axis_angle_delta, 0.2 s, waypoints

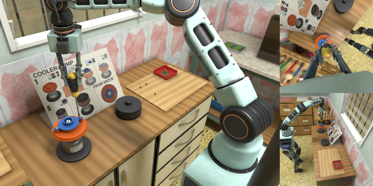R 572 217 1188, 1 -1 -100, -70 -72 0, 32. Base. Camera -81 547 1637, 56 -59 -59, -71 -70 3

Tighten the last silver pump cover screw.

position: -0.1 0.1 0.0; rotation: 0.00 0.00 1.00 27.0; gripper: 2.3
base: 0.0 -0.1 0.0
